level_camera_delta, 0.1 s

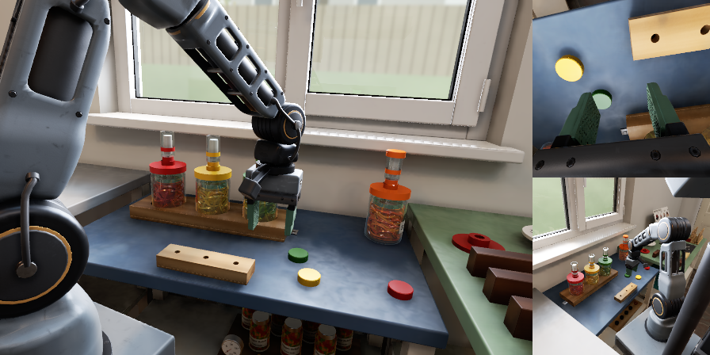R 22 244 562, -1 100 0, -97 -1 24, 58. Base. Camera 338, 1 27 96, 100 -5 0

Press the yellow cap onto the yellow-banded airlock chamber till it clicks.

R546526479500500499500 B500500500
